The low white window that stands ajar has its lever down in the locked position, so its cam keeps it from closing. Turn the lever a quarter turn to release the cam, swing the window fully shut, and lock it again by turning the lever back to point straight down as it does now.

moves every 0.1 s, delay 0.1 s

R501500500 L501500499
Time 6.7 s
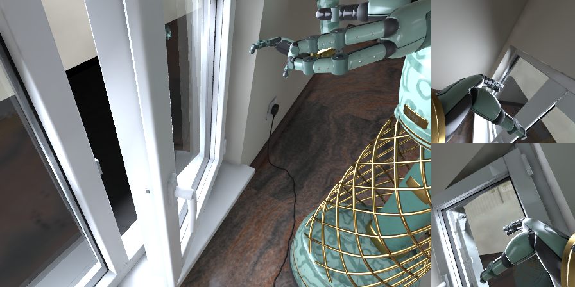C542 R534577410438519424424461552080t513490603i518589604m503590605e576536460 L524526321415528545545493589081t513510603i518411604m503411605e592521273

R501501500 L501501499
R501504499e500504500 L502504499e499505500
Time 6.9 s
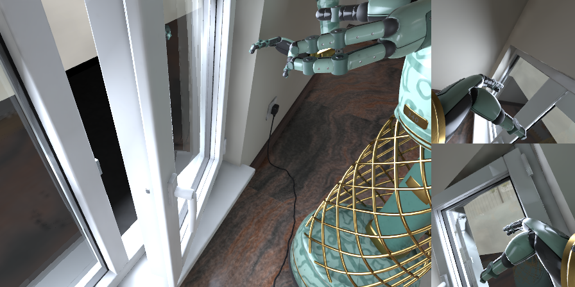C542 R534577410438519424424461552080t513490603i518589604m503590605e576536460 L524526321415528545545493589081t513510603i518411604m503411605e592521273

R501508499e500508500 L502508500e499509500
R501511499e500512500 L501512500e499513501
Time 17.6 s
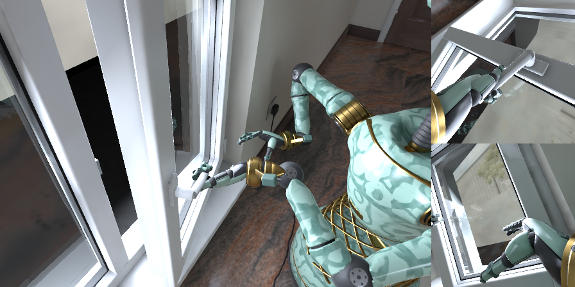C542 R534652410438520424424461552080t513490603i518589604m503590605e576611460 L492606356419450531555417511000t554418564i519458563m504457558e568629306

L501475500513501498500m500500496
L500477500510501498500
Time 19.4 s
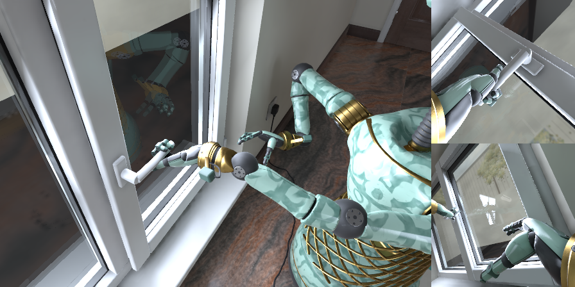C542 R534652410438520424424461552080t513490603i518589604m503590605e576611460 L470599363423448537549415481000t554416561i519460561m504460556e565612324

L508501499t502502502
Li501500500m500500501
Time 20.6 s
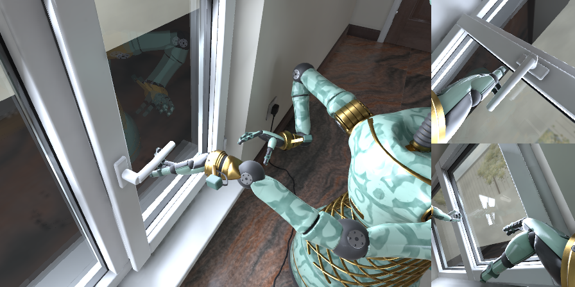C542 R535652410438519424424461552080t513490603i518589604m503590605e576611460 L474604362424449540549414484000t555420568i519432588m504429593e565619316

L524505490
L526494491501499500500
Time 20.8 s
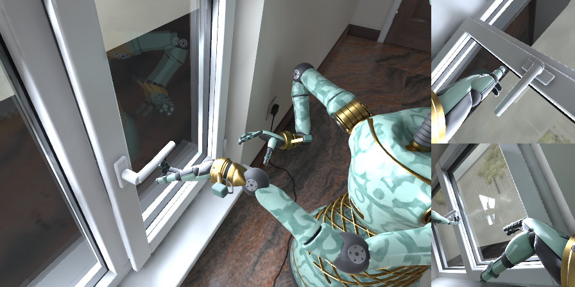C542 R535652410438519424424461552080t513490603i518589604m503590605e576611460 L477607360424449540549414484000t554420567i519433588m504429593e566623311

L523483494e503504488
L516474498e500492494
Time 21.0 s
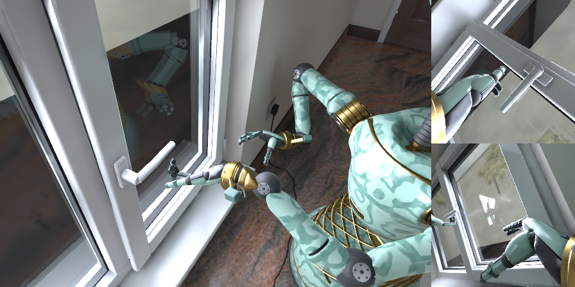C542 R535652410438519424424461552080t513490603i518589604m503590605e576611460 L483606358423449539549414484000t554420567i519433588m504429593e567627306

L509469500500500499500e497482500
L500470504e495479509
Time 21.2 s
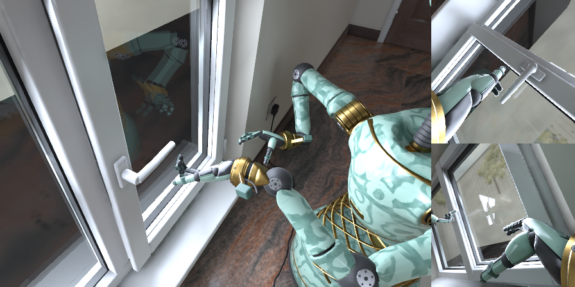C542 R535652410438520424424461552080t513490603i518589604m503590605e576611460 L486601357423449538549414484000t554420567i519433588m504429593e567625304

L492473507
L488481507501499500500
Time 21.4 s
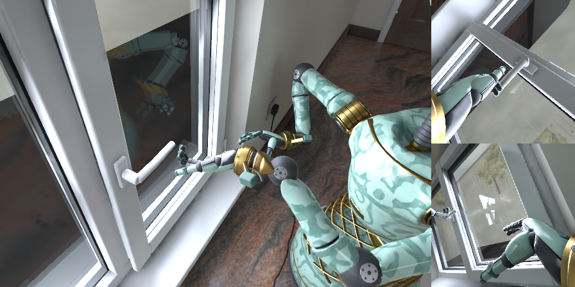C542 R535652410438519424424461552080t513490603i518589604m503590605e576611460 L486594358422450538548414484000t554420567i519433588m504429593e566621306

L487492506
L490498504500500501500
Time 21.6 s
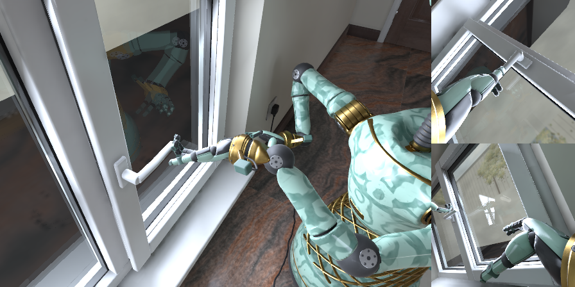C542 R535652410438519424424461552080t513490603i518589604m503590605e576611460 L483590360422450538548414484000t554420567i519433588m504429593e565616310

L495500502500501501500
L495501501500502500500
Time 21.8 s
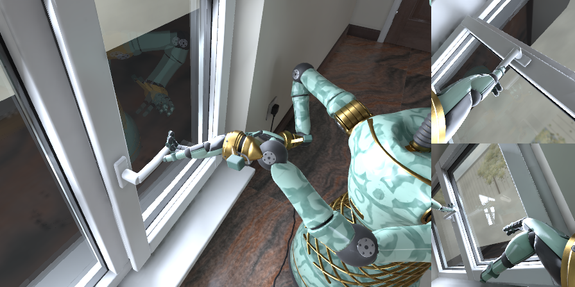C542 R535652410438519424424461552080t513490603i518589604m503590605e576611460 L481589361422450538548414484000t554420567i519433588m504429593e565614313

L492501502500503500500e500488506
L492500503500503500500e500489508
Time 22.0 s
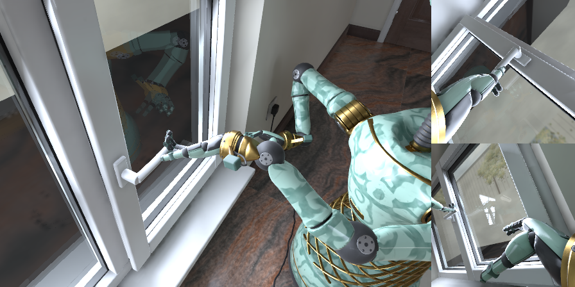C542 R535652410438519424424461552080t513490603i518589604m503590605e576611460 L480589361423450539548414483000t554420567i519433588m504430593e565613314

R500500500 L494500501e500493508
L497500501500501500500e500496507
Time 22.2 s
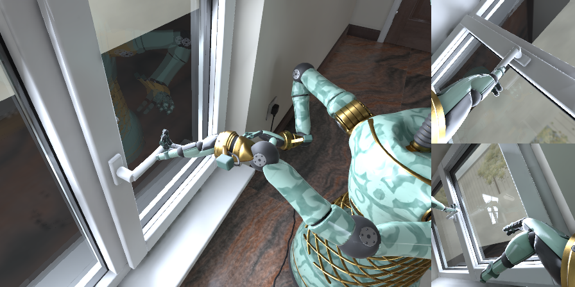C542 R535652410438519424424461552080t513490603i518589604m503590605e576611460 L477589362424450541547414482000t554420567i519433588m504430593e565611315

L497500501
hold
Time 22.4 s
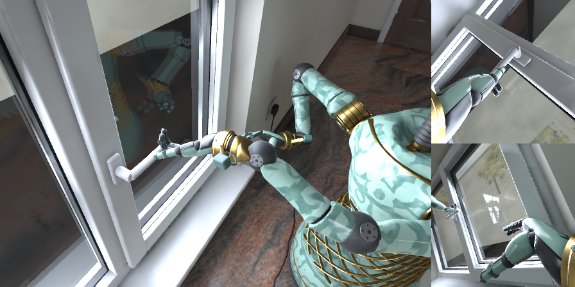C542 R535652410438519424424461552080t513490603i518589604m503590605e576611460 L477589362424450542547414482000t554420567i519433588m504430593e565610316

hold
hold
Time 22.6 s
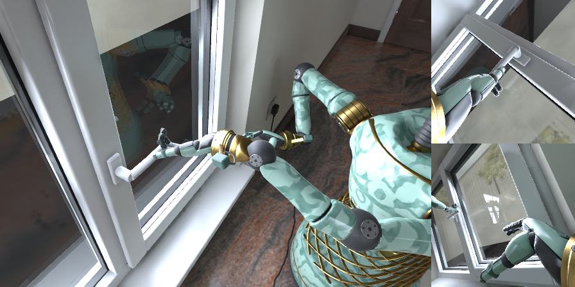C542 R535652410438519424424461552080t513490603i518589604m503590605e576611460 L476589362424451542546413482000t554420567i519433588m504430593e565609317

L499506503496501503500
L500512505492502505500m500498500
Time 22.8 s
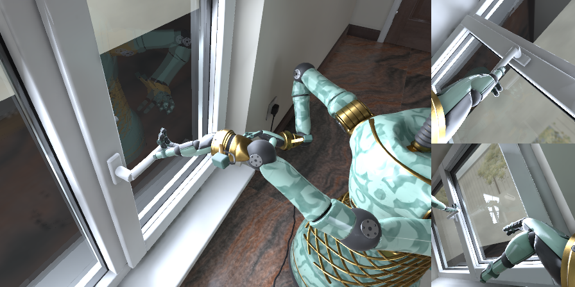C542 R535652410438519424424461552080t513490603i518589604m503590605e576611460 L476589362424451542546413482000t554420567i519433588m504430593e565609317

L499519506488502506500
L497525506485502506500m500492500
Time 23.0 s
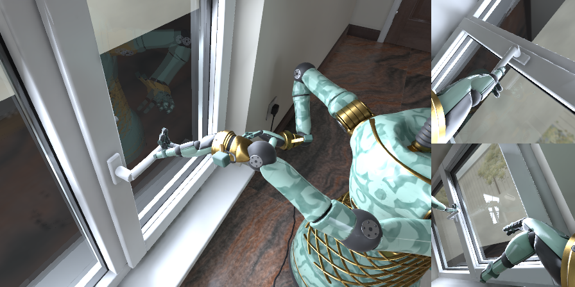C542 R535652410438519424424461552080t513490603i518589604m503590605e576611460 L477590363426451546549414486000t554420567i519433588m504435593e565610316

L495529504484502506500m500490500
L494530502484502507500m500488500
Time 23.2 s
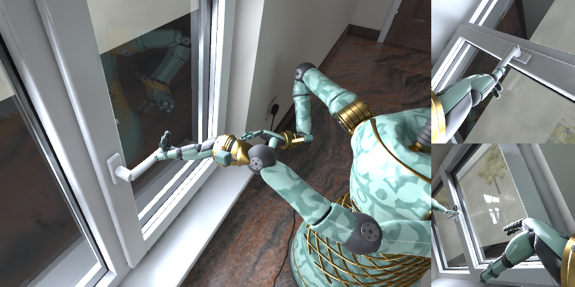C542 R535651410438519424424461552080t513490603i518589604m503590605e576611460 L478594365429454553552415496000t554420567i519433588m504436593e565611316

L493528501483502507500m500487500
L493526500483502507500m500486500
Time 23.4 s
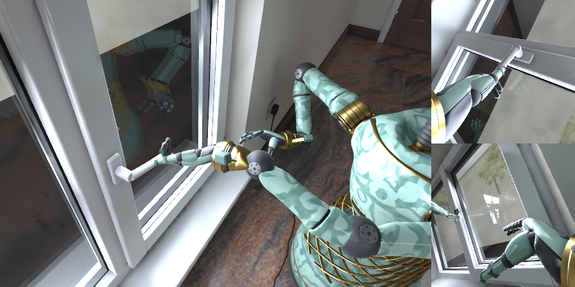C542 R535651410438519424424461552080t513490603i518589604m503590605e576611460 L478599366432458560556417505000t554420567i519433588m504436593e565613315

L493524498484501507500m500487500
L493524497484501507500m500488500
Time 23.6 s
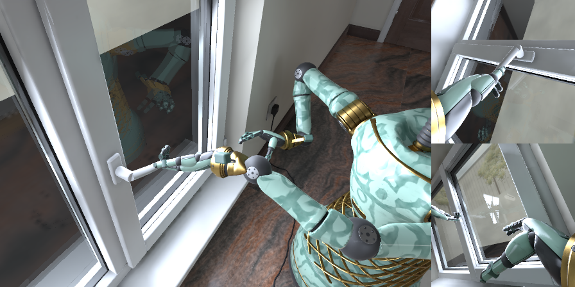C542 R535652410438519424424461552080t513490603i518589604m503590605e576611460 L478604366434464566559421515000t554420567i519433588m504433593e565614314

L493523495483501507500m501489500
L493522494483501507500
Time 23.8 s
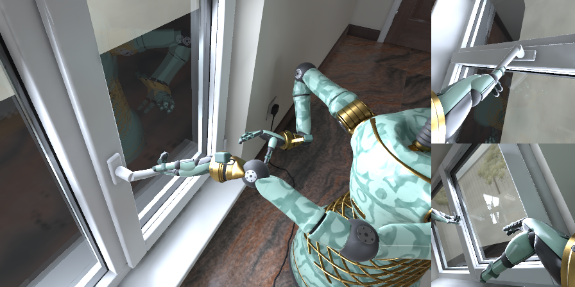C542 R535652410438519424424461552080t513490603i518589604m503590605e576611460 L477608367436470570562426525000t554420567i519433588m503430593e565614314

L493522492483500507500
L493521490483500507500
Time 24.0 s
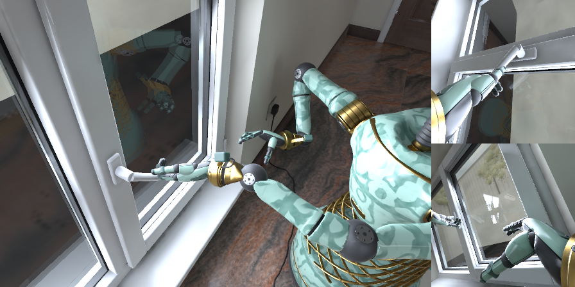C542 R535652410438519424424461552080t513490603i518589604m503590605e576611460 L477612366437476574565433534000t554420567i519433588m503429593e565615314

L493520488483500507500
L492519487483499507500m502491500
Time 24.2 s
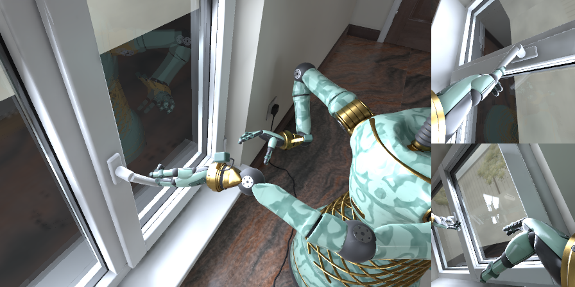C542 R535652410438519424424461552080t513490603i518589604m503590605e576611460 L476616365438483576568440543000t554420567i519433588m503429593e565616314

L491518485482499506500
L491516485482499506500
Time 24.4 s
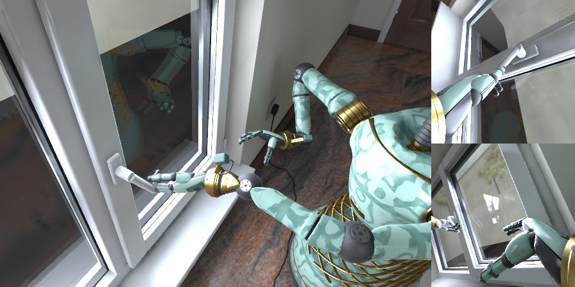C542 R535652410438519424424461552080t513490603i518589604m503590605e576611460 L475620364438490577570449550000t554420567i519433588m503429593e565617314

L491514484482499507500m503491500
L490513484483499507500m503492500
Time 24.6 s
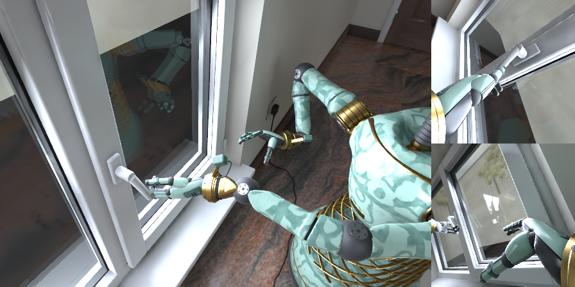C542 R535652410438519424424461552080t513490603i518589604m503590605e576611460 L473623362437498578571459557000t554420567i519433588m503429593e565617315

L491510485485499506500
L493508488487499505500m504492500
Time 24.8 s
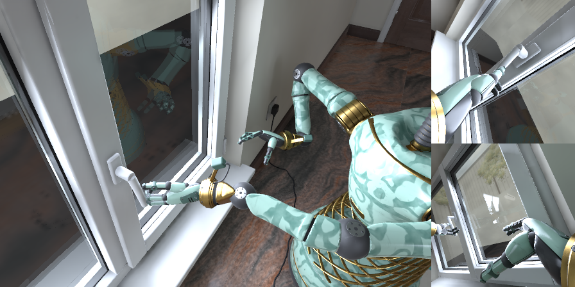C542 R535652410438519424424461552080t513490603i518589604m503590605e576611460 L471626359436504576572470562000t554420567i519433588m503428593e565618317

L495505491490500505500
L497504492492501504500m504493500
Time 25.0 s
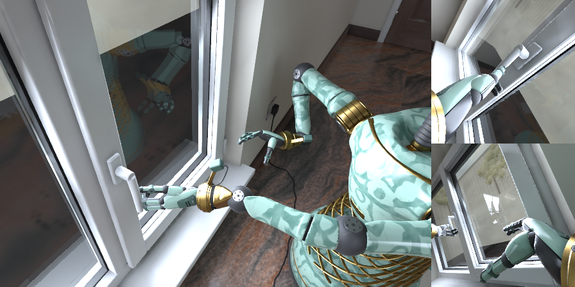C542 R535652410438519424424461552080t513490603i518589604m503590605e576611460 L469628357434509575572477566000t554420567i519433588m503428593e565618319

hold
Lm505493499
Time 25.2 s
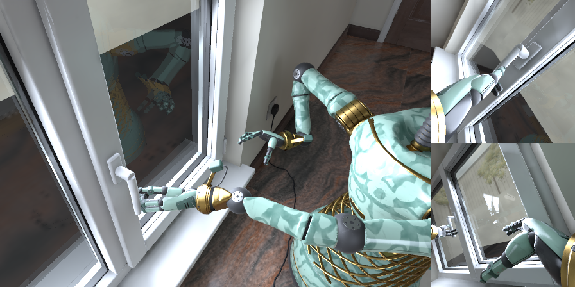C542 R535652410438519424424461552080t513490603i518589604m503590605e576611460 L469629357433511574571482568000t554420567i519433588m503429594e565619320

hold
hold
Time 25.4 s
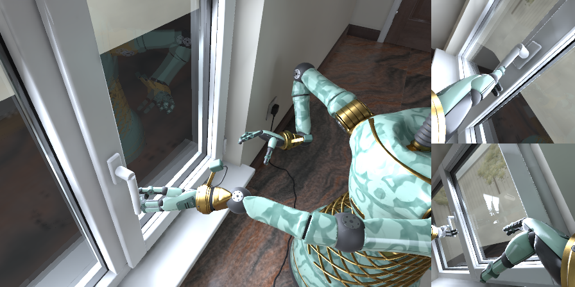C542 R535652410438519424424461552080t513490603i518589604m503590605e576611460 L469629357433512573571483568000t554420567i519433588m503430593e565619321

L502500498
L506500501
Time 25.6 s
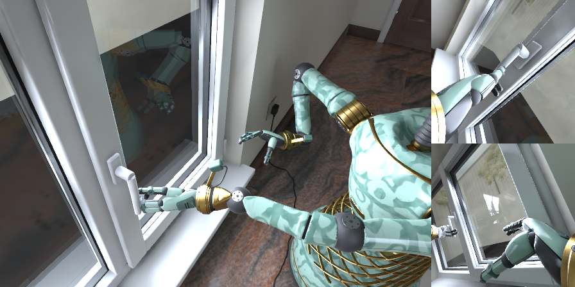C542 R535652410438519424424461552080t513490603i518589604m503590605e576611460 L469629357432512573571483568000t554420567i519433588m504430593e565619321

L511500503
L517499503m503496500e503509477
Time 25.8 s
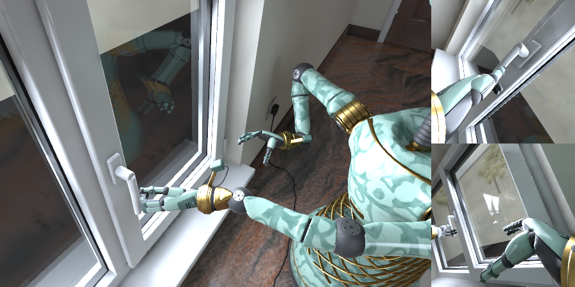C542 R534652410438520424424461552080t513490603i518589604m503590605e576611460 L470629357433512573571483568000t554420567i519433588m507424593e565619318

R502499500 L525498500m498503501e504508470
L530499494m497506501e507505465
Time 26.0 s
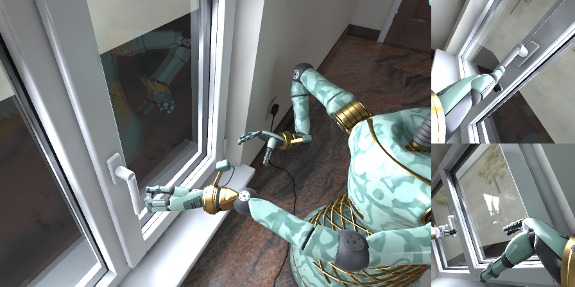C542 R534652410438520424424461552080t513490603i518589604m503590605e575611460 L474629357434512574572484567000t554420567i519433588m508422593e565621313

L534500489m496506500e511506463
R501500500 L536500485500501501500
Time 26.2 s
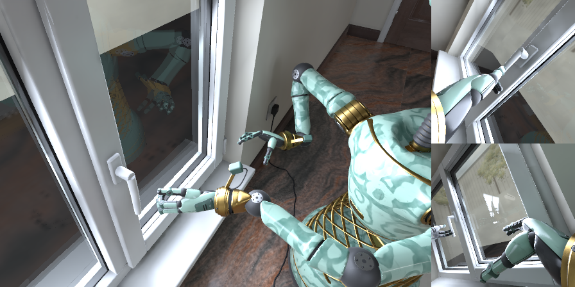C542 R534652410438520424424461552080t513490603i518589604m503590605e575611460 L481629356434512574573485567000t554420567i519433588m506427594e567622305

L531500483m499502500
L525500485
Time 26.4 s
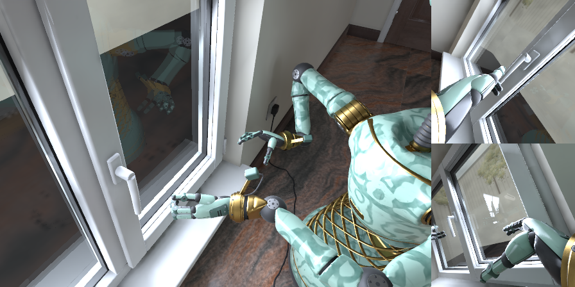C542 R535652410438519424424461552080t513490603i518589604m503590605e576611460 L488629352434511574573485567000t554420567i519433588m504429593e570623297

L519500488
L514500492
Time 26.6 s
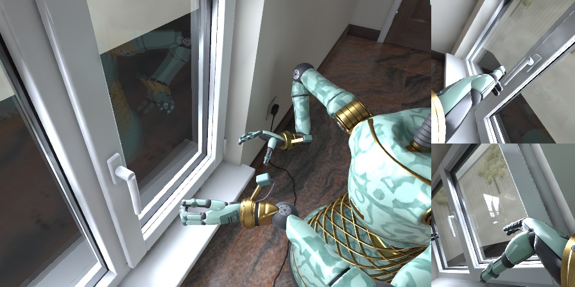C542 R535652410438519424424461552080t513490603i518589604m503590605e576611460 L493629349434511574573485567000t554420567i519433588m504429593e572624291

L508500495
hold
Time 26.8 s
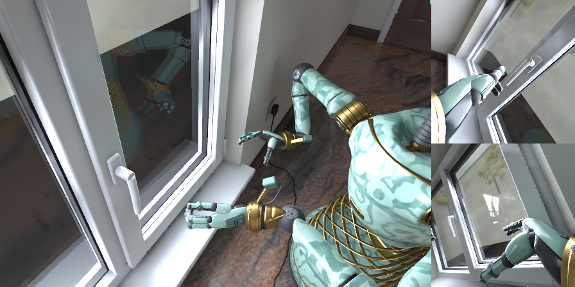C542 R535652410438519424424461552080t513490603i518589604m503590605e576611460 L495629347434511575573485567000t554420567i519433588m504429593e574624288

L501500500
hold
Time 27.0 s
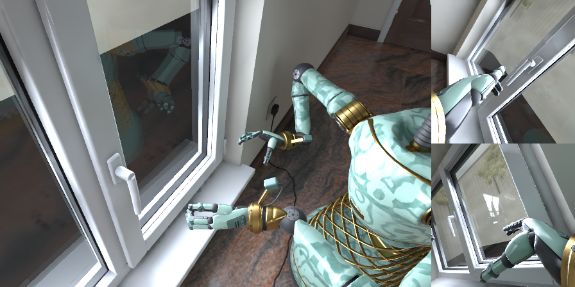C542 R534652410438519424424461552080t513490603i518589604m503590605e576611460 L495629347434511575573485567000t554420567i519433588m504429593e574624287

hold
hold
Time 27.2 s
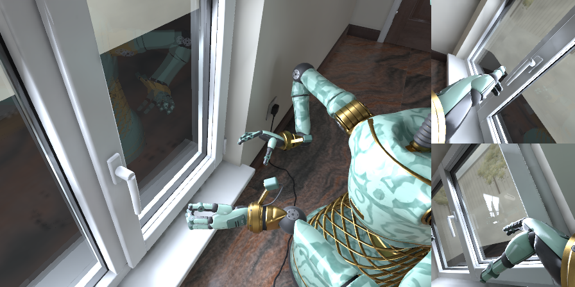C542 R534652410438519424424461552080t513490603i518589604m503590605e576611460 L495629347434511575573485567000t554420567i519433588m504429593e574624287

hold
hold
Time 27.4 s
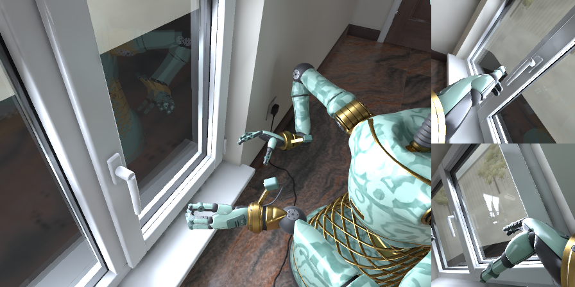C542 R534652410438519424424461552080t513490603i518589604m503590605e576611460 L495629347434511575573485567000t554420567i519433588m504429593e574624287

hold
hold
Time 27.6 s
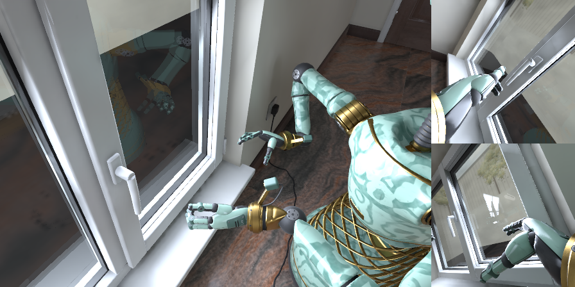C542 R534652410438519424424461552080t513490603i518589604m503590605e576611460 L495629347434511575573485567000t554420567i519433588m504429593e574624287

done
